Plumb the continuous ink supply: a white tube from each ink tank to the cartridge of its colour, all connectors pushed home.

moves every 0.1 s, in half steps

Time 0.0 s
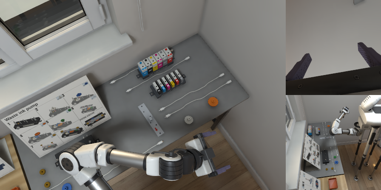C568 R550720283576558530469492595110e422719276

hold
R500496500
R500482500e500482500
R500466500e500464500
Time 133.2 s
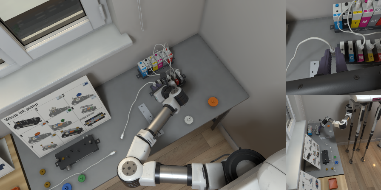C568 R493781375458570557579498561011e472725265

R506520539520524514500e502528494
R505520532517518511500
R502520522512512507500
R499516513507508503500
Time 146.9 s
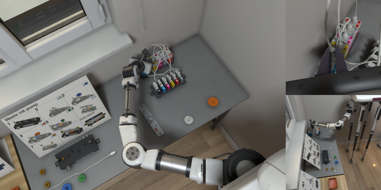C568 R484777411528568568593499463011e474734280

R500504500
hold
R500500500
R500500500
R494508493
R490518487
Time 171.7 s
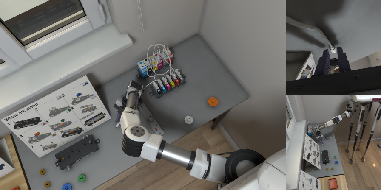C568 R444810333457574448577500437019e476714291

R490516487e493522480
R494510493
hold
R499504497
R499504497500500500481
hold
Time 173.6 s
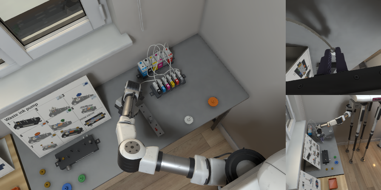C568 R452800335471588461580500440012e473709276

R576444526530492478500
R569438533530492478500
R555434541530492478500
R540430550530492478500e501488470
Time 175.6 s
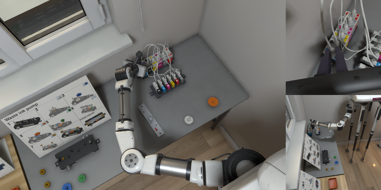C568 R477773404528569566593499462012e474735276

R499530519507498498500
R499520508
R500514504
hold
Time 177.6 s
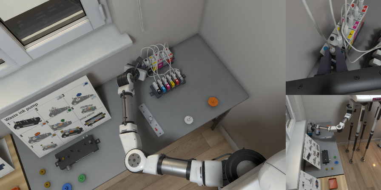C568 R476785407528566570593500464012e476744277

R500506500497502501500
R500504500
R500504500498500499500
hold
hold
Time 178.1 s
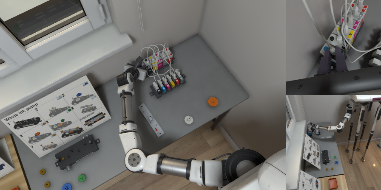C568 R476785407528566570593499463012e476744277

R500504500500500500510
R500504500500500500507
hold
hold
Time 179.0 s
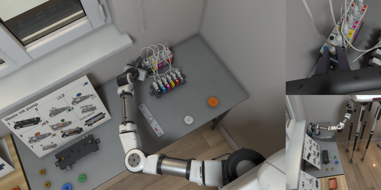C568 R476785406528566570593499463019e476744276

R490480477
R483470466500498500500
R482460452497494501500
R476450441497488501500e486462437
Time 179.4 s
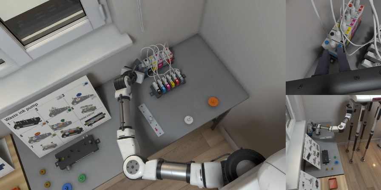C568 R473779399526567570594500465019e475742269

R472444433497484501500e488454427
R472440429498480499500
R474438425496478499500
R484444427496478500500
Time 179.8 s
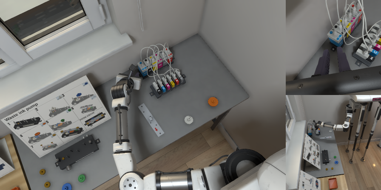C568 R468766384516568572598499479019e473732253

R500456429496478500500e507456428
R526474435498478499500e511454429
R550492438498478499500e514460430
R570508448496478500500
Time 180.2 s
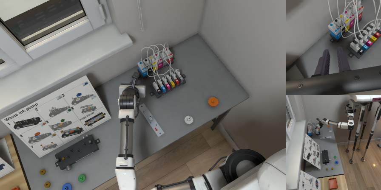C568 R471760371505569572600499493019e476723237

R580518460496478500500
R586534473496478499536
R585546486496478499500
R586552499496478499540
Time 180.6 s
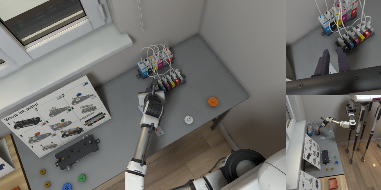C568 R488765363494571570600499510019e477723234

R587554504498478499540
R580548505498480499540
R567538505498482499540
R549528502498484499540
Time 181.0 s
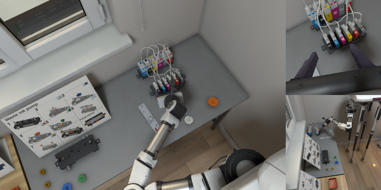C568 R507777364483573566597499526083e475735245

R530518499498490499527e498516533
R515508500498496499500
hold
hold
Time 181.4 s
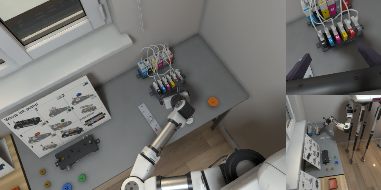C568 R511779364480574565595498531110e474737250

hold
hold
hold
hold
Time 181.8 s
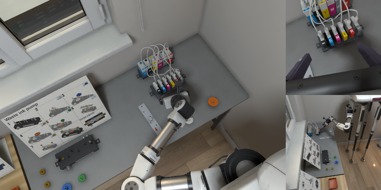C568 R511779364480574565595498531110e474737250

hold
hold
hold
hold
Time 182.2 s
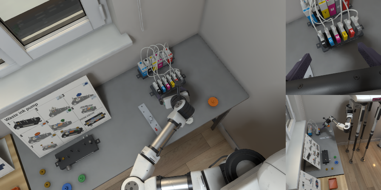C568 R511779364480574565595498531110e474737250

done
